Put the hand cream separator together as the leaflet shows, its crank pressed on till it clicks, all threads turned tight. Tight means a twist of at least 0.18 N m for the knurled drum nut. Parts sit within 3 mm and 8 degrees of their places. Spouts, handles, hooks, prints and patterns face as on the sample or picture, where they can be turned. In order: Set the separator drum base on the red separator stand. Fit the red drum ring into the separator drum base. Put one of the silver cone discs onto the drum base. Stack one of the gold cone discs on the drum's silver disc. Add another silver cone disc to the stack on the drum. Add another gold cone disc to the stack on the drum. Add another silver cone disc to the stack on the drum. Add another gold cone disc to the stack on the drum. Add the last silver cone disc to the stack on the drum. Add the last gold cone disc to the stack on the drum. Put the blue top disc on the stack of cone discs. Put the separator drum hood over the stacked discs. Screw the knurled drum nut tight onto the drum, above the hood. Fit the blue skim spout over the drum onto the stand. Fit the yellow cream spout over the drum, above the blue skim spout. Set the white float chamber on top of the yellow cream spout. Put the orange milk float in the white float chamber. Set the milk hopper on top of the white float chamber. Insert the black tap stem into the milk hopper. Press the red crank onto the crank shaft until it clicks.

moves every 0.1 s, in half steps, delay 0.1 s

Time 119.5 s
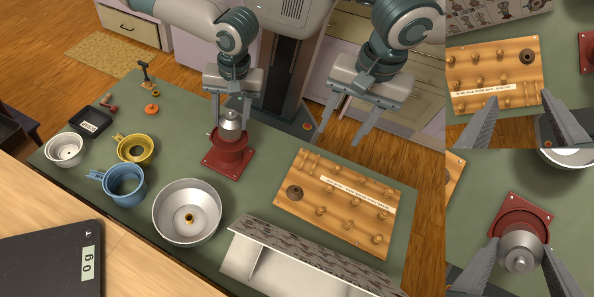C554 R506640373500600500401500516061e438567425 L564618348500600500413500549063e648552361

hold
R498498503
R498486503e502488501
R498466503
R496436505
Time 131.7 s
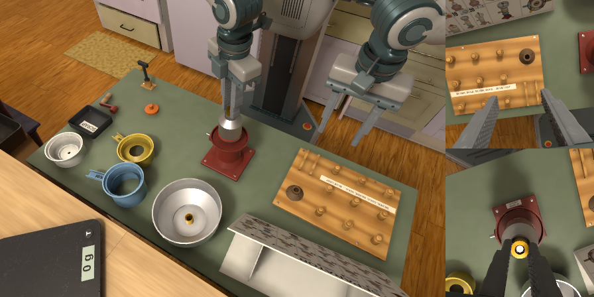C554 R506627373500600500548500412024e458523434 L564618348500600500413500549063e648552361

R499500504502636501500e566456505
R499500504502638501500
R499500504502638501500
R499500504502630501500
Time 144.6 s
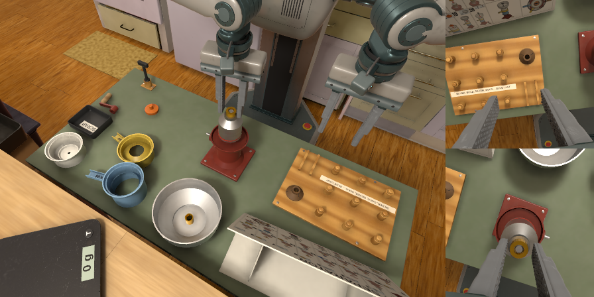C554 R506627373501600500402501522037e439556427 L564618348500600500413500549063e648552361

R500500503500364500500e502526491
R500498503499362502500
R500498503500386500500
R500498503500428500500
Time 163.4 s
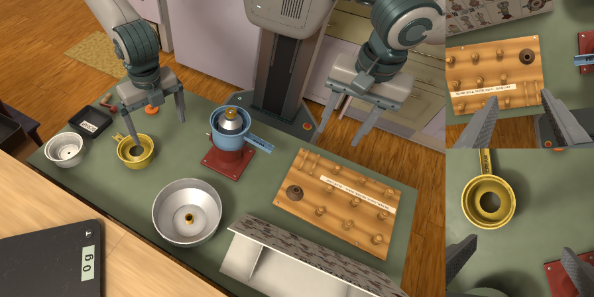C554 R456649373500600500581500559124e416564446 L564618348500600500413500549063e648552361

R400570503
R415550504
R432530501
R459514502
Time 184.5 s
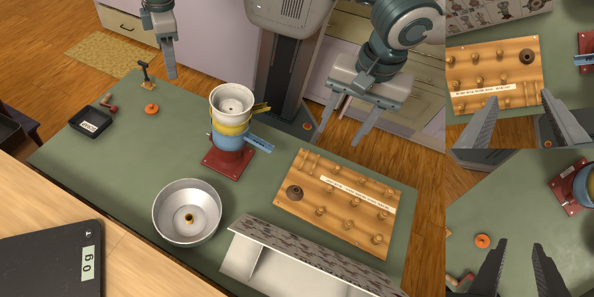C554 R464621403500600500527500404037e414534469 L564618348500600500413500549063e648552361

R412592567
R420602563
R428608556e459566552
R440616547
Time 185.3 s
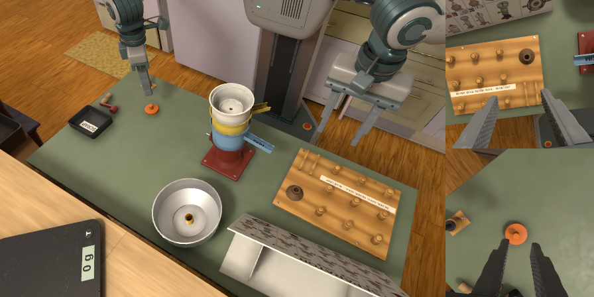C554 R441656420500600500528500404032e398557487 L564618348500600500413500549063e648552361

R496532505e494528498
hold
hold
hold
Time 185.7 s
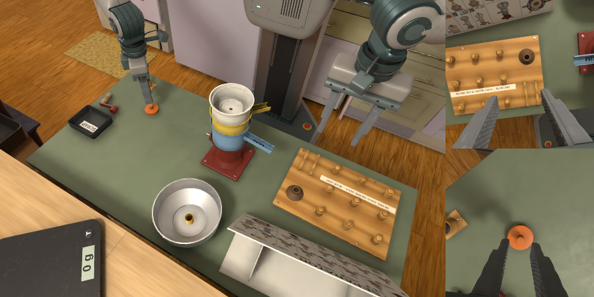C554 R439664421500600500527500404032e396563487 L564618348500600500413500549063e648552361

hold
hold
hold
R503498500
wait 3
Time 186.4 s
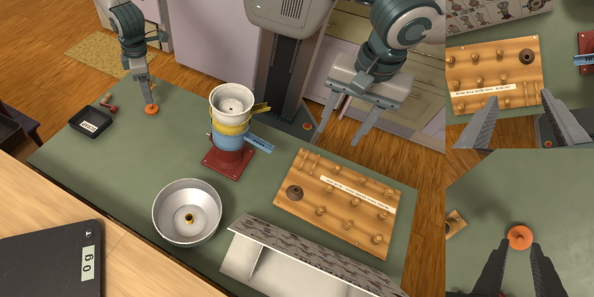C554 R439664421500600500527500404032e396563487 L564618348500600500413500549063e648552361

hold
R502512501
R500528500
R500544500
R499552502
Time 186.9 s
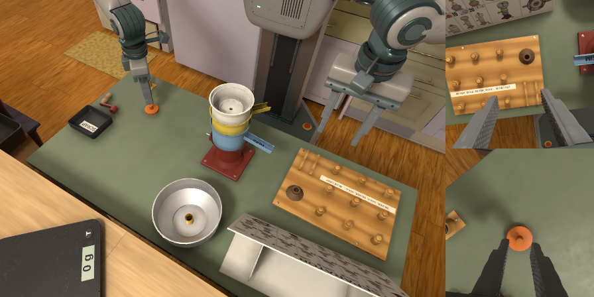C554 R440665421500600500527500404032e396564486 L564618348500600500413500549063e648552361

R500548503
R500538503
R502522501
hold
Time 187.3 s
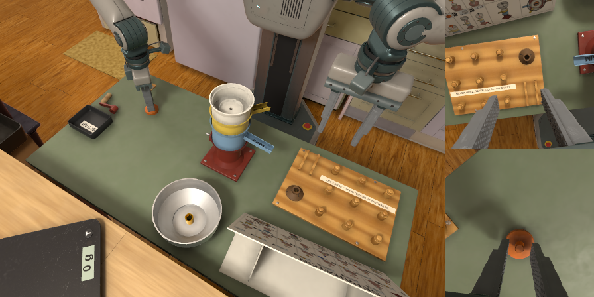C554 R439673421500600500527500404032e396569484 L564618348500600500413500549063e648552361

hold
hold
R500500503500500500476
hold
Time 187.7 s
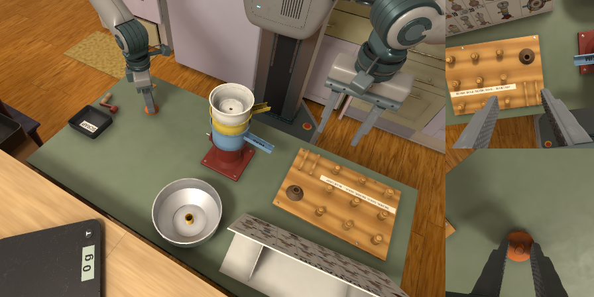C554 R440675421500600500527500404032e396570484 L564618348500600500413500549063e648552361

hold
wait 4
R500478500
R503454500e503474502
R509420494e506454505
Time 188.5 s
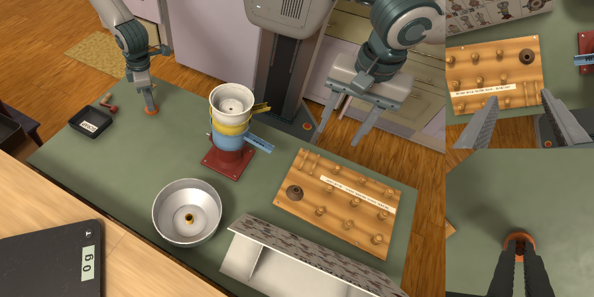C554 R440675421500600500527500404012e396570484 L564618348500600500413500549063e648552361

R517398490e511444498
R527384480e516436492
R538378473e522432481
R550380467e527432468
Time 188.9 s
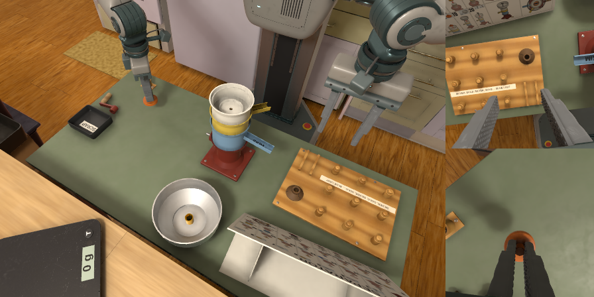C554 R442660419500600500527500404012e397561485 L564618348500600500413500549063e648552361

R556382462e534432458
R564386455
R569392452
R574398448
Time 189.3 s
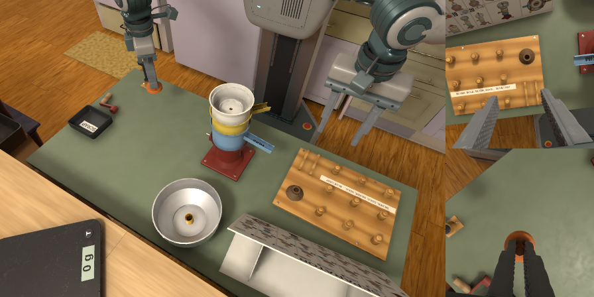C554 R450641413500600500527500404012e402550480 L564618348500600500413500549063e648552361

R580404447
R583408442
R587414440e567444428
R590420437
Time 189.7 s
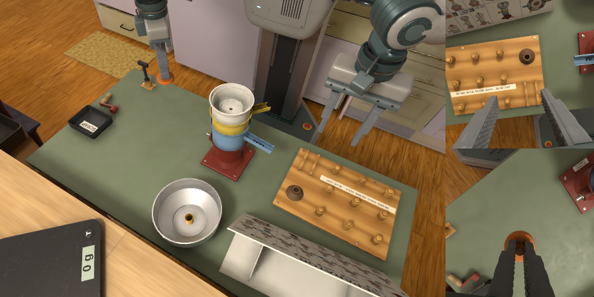C554 R461626405500600500527500404012e411540469 L564618348500600500413500549063e648552361

R594426435
R596432432
R600440430
R603454429
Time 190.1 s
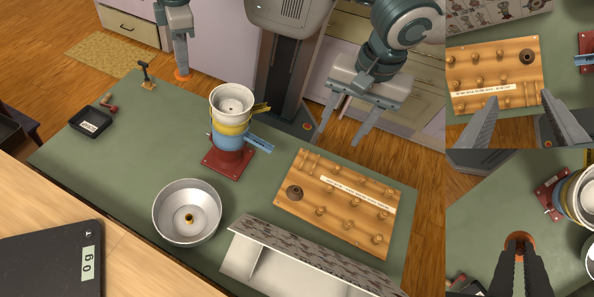C554 R478612393500600500527500404012e423531457 L564618348500600500413500549063e648552361

R605466426
R601486428
R594502435
R574516448
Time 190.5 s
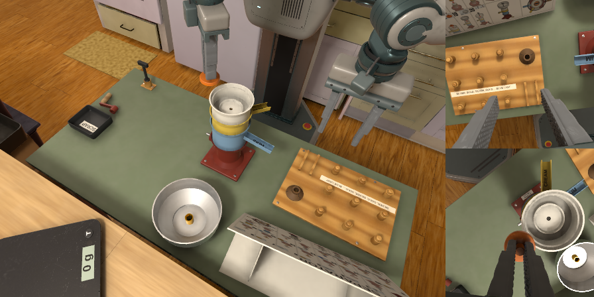C554 R495605380500600501528501404012e438528443 L564618348500600500413500549063e648552361

R553522462
R530516480
hold
hold
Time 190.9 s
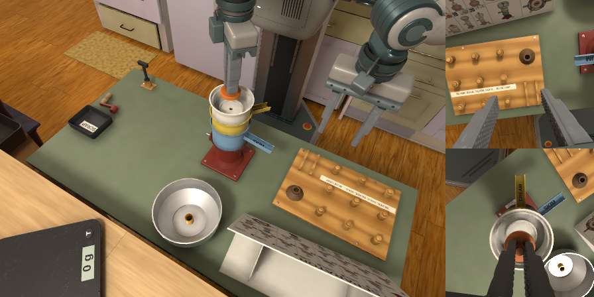C554 R506608373500600500527500404012e448530434 L564618348500600500413500549063e648552361

hold
hold
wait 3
R496498505
hold
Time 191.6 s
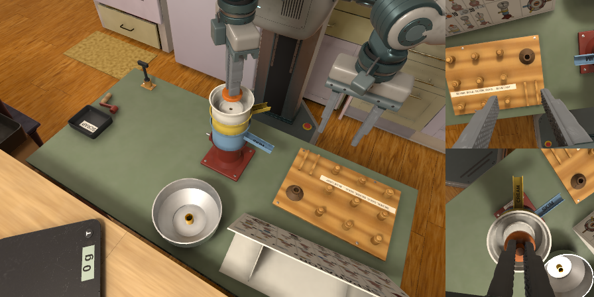C554 R506609372500600500527500404012e448530434 L564618348500600500413500549063e648552361

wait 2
R500498503
hold
R500502503
R500520503
R500540503
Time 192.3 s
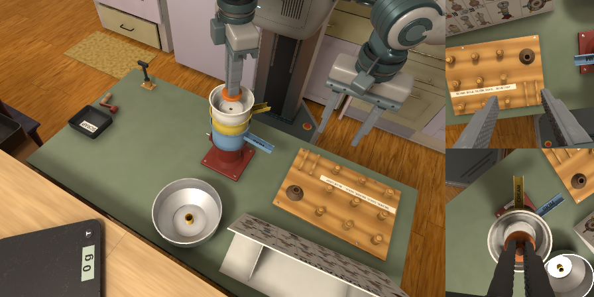C554 R506609373500600500527500404012e448530434 L564618348500600500413500549063e648552361

R500552503
R499550502
R500542503e500516490
R500532503
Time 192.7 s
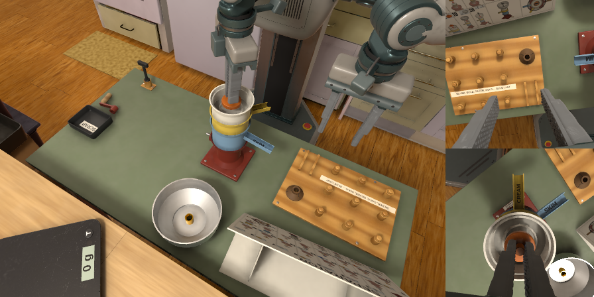C554 R506616373500600500527500404012e447534433 L564618348500600500413500549063e648552361

hold
hold
hold
R498500503500500500513 L478504496
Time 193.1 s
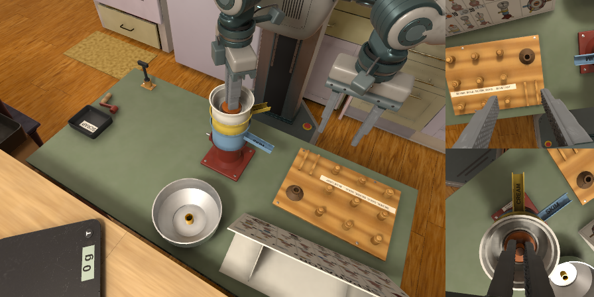C554 R506620373500600500527500404012e447535432 L564618348500600500413500549063e648552361

L456510489
L424520478
R498496503 L403528470
R499482504500496500500 L386538465e386500462
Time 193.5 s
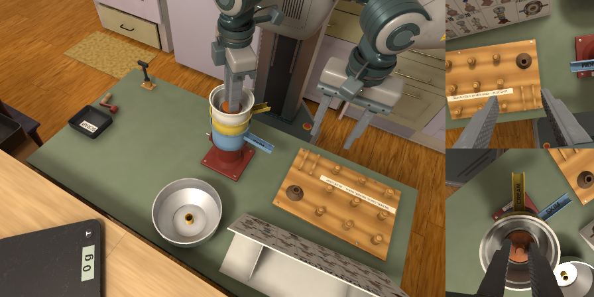C554 R506621373500600500527500404025e447535432 L558620347500600500413500549063e642551358

R498464506500490500500 L379544465499500502478
R489448514498478499500 L376550465
R477442528498466499500 L375552464
R462452544500458500500 L375554464
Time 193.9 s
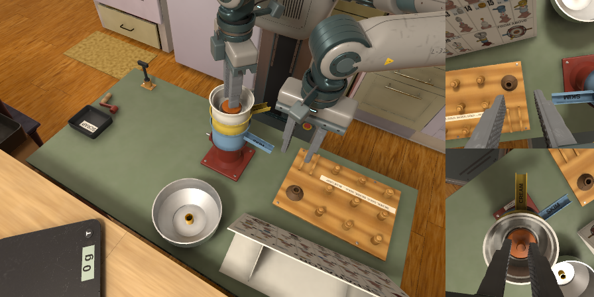C554 R506617373500600500530500405025e447533433 L542626341501600500413500549043e623552352

R451464556500452500500 L376556462e370532483
R442482564500452500500 L378560463e368536489
R440494567500450500500 L379562462
R440504567500450500500 L380564463
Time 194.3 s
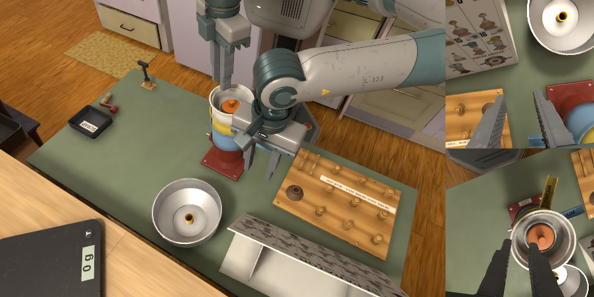C554 R498610381500600499555500417025e438531441 L519636334501600501413500549041e601557349

R440512567502450501500 L380566463
R441516566502450501500 L383568463
R441518566502452501500 L386572465
R441520566500452500500 L395574467
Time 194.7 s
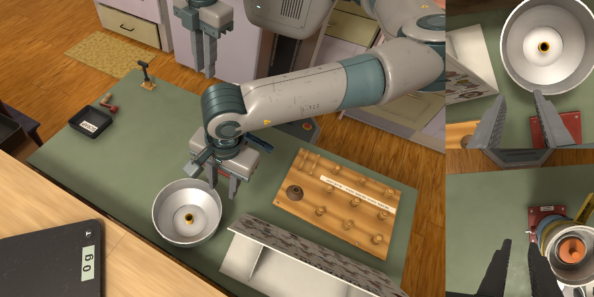C554 R488611392500600499577500436025e426535450 L499647328501600501413500549041e580566350

R441522566500452500507 L406574472e378568536
R444524565500450500500 L430566477
R445526564502450501500 L454554485
R446526562502450501500 L479534492
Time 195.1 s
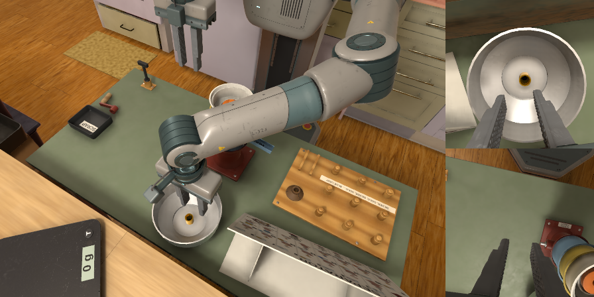C554 R478615402500600499591500459032e416540460 L483660323501600501413500549041e560577355

R446528562502452501500e450538563
R446528562502452501500e451540566
R445530564502452501500e454540568
R446532562502450501500e456544569
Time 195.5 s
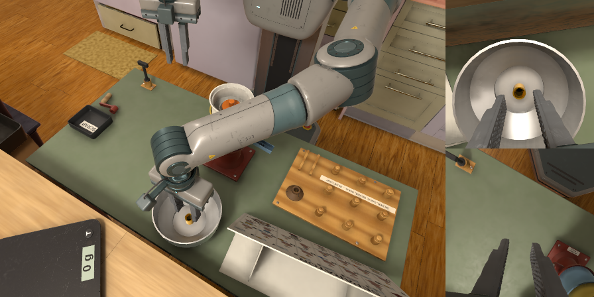C554 R469620412500600499599500487032e407546470 L480664322500600500413500549041e556580356

R444532561500450500500e460542573
R447534560500450500500
R447534560500450500500
R449534562502450501500 L502498501
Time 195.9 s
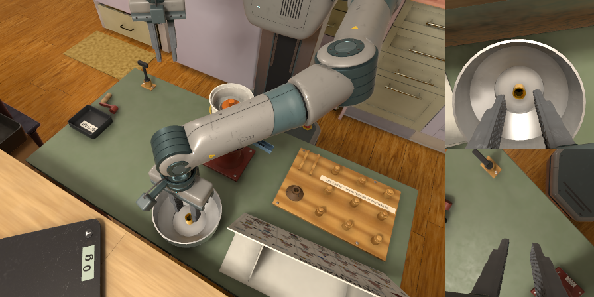C554 R459625422500600499599500515032e400553483 L480664321500600500413500549041e556580356

R447534560502452501500
R447536560502452501500
R448536559500452500500
R448538559500450500500
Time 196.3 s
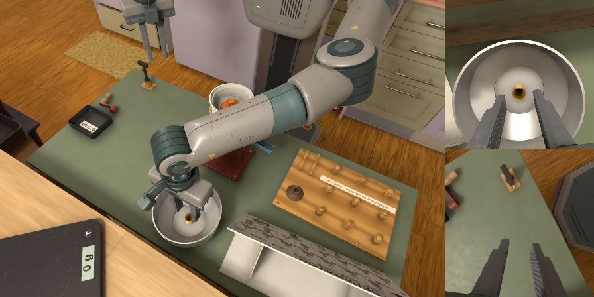C554 R450632432500600500591500542032e395561497 L480664321500600500413500549041e556580356

R448538559500450500500e489540584
R448538559502450501500e492536584
R450540557502452501500e495534584
R452540554502452501500
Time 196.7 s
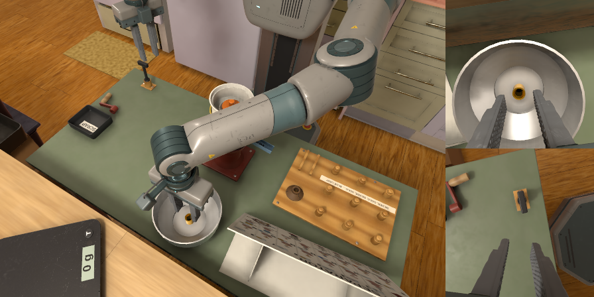C554 R441638442501600499575500566032e393568512 L480664322500600500413500549041e556580356

R454536551499456502500
R463530542499464502500
R473522532500472500500
R486512519502484501500
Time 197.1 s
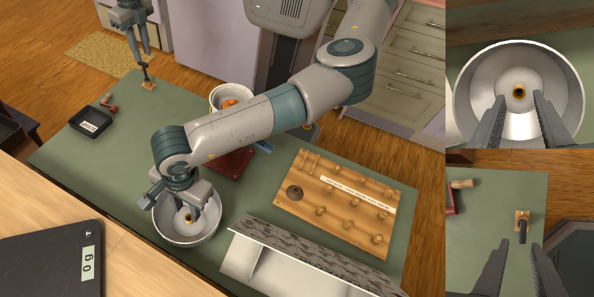C554 R434645450500600499556500583032e393574525 L480664322500600500413500549041e556580356

R494506508502492501500
R500500503
hold
hold
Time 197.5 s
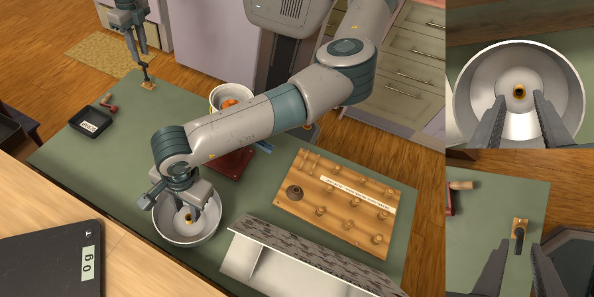C554 R431647453500600500549500587032e393575528 L480664321500600500413500549041e556580356

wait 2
R504498498 L504498501
hold
R506498499
L503496500
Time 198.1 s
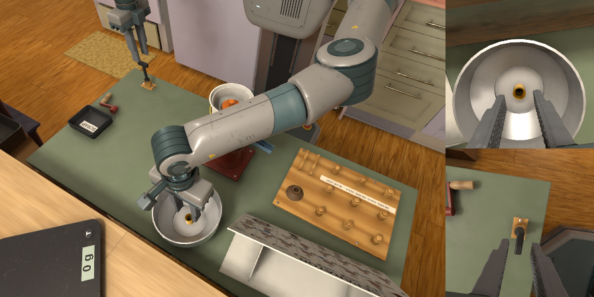C554 R432647452500600500549500587032e393575528 L480664321500600500413500549041e556580356

L503496500
hold
hold
L503512500
L503528500500498500500
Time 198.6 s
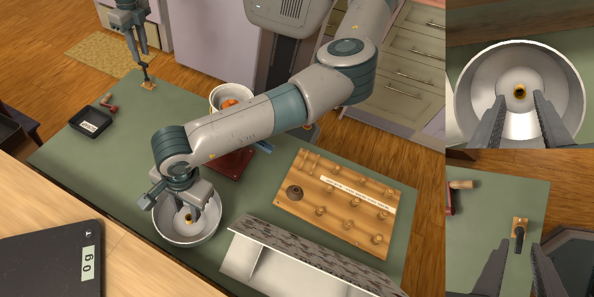C554 R432647452500600500549500587032e393575528 L480664321500600500413500549041e556580356

L502544501
L502552501
L503548502
L503538502
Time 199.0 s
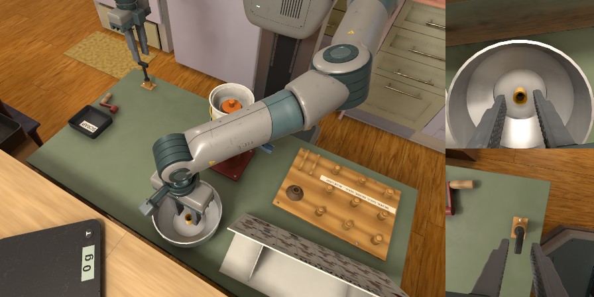C554 R432647452500600500549500587032e393575528 L480669321500600500412500548041e555584357

L503524502
hold
hold
hold
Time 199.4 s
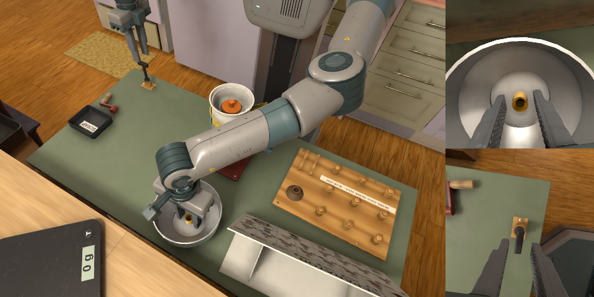C554 R432647452500600500549500587032e393575528 L480676321500600500412500548041e555588357

L502498501500500500469
hold
hold
hold
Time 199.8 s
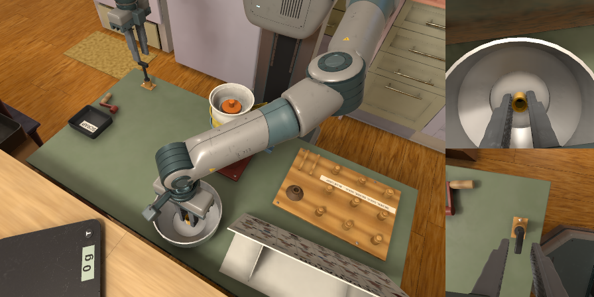C554 R432647452500600500549500587032e393575528 L480676321500600500412500548021e555588357

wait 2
L503476502
L503454502e500472500
L503420502e504452498
L505394504e507440498
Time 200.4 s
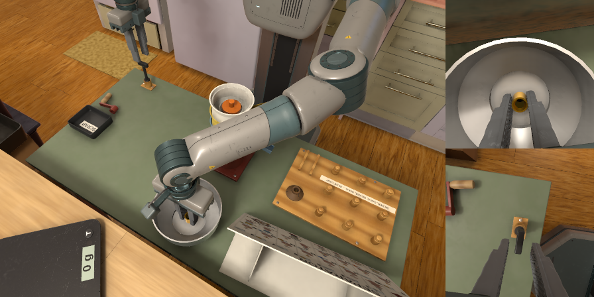C554 R432647452500600500549500587032e393575528 L480672321500600500412500548022e555586357

L507376510e512432497
L509368514e516424499
L514364521e523422500
L517366528e522422501
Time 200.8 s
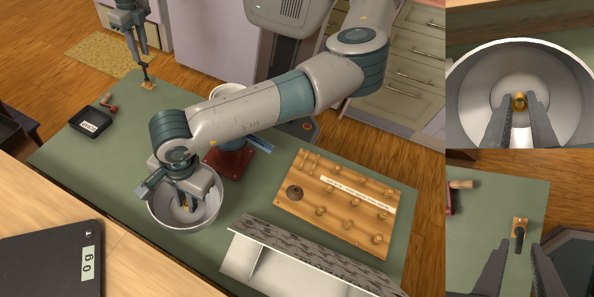C554 R432647452500600500549500587032e393575528 L480653323500600499412500548022e558574356

L521368536e526424502
L523370542e529424504
L528376553e538424506
L533382560e542426507
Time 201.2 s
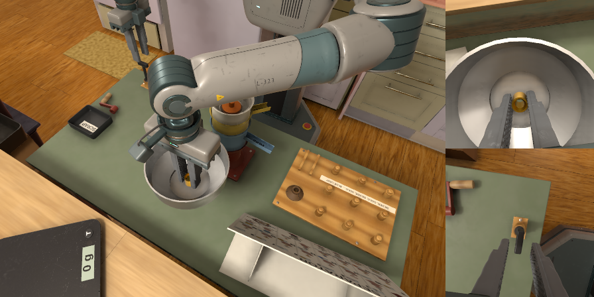C554 R432647452500600500549500587032e393575528 L483631328500600499412500548022e564561356

L540390573
L543400582
L549414594
L553430602e558446506
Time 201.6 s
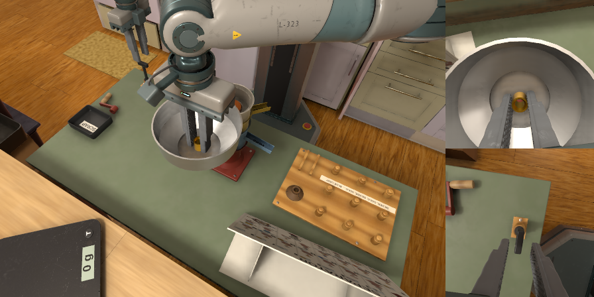C554 R432647452500600500549500587032e393575528 L489614340500600499412500548022e572548356

L559450612e558452506
L561468616e558458506
L559490614e550472503
L554506605e540484500
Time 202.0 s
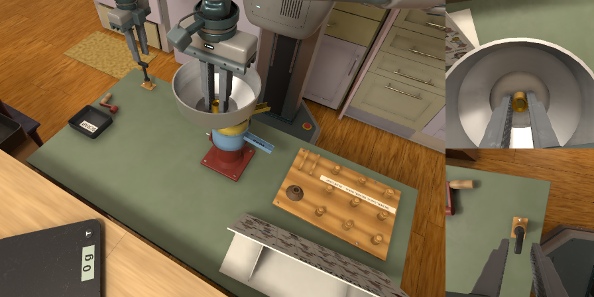C554 R432647453500600500549500587032e393575528 L498606358500600499412500548022e583539357

L545518584e528494499
L533522562
L520516537
hold
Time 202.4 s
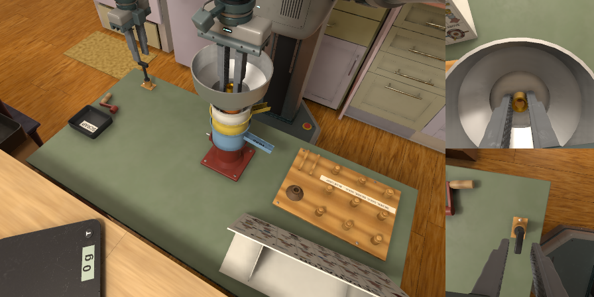C554 R432647453500600500549500587032e393576528 L505608371500600499412500548022e589536358

hold
hold
hold
R503516500 L502508501
R503534500 L502518501
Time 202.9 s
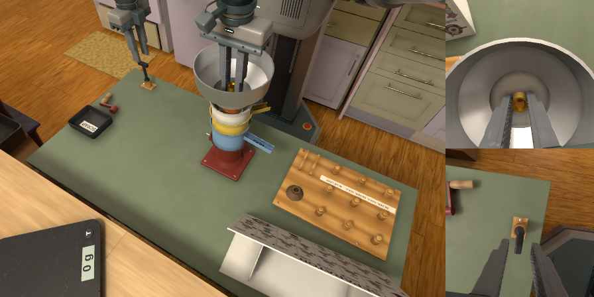C554 R432647452500600500549500587032e393576528 L506609373500600500412500548022e589537357

R502548501 L502526501
R500544500 L503524500
R500530500
L504506501
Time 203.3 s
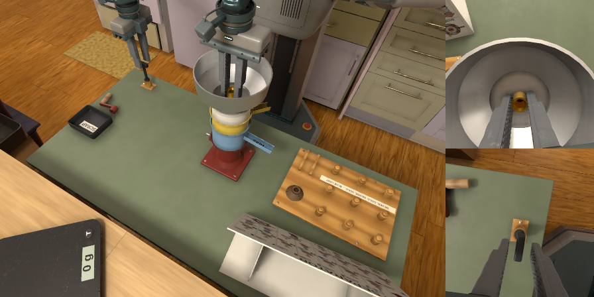C554 R432654452500600500549500587032e393578527 L506613373500600500412500548022e589539357

hold
hold
R502498501500500500474
hold
